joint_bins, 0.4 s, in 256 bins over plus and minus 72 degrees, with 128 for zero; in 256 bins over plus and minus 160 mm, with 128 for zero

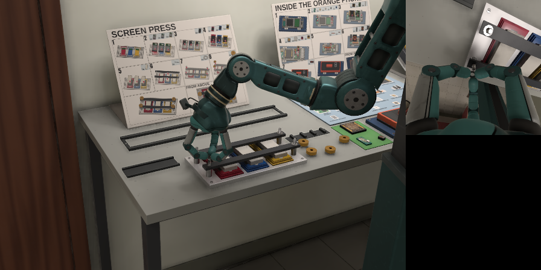R joints -72 13 94 16 -70 156, 186 425 926, 0 0 -100, 10 -99 0, 10, tips 0 -15 136, 10 6 136, -11 7 135. Torso joints 802. Base. Camera -949 647 1596, 87 -16 -46, -17 -98 1

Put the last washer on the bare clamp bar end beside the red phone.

129 128 125 129 130 126 0 128 128 128 128 128 128 128 128 128 128 128 128 128
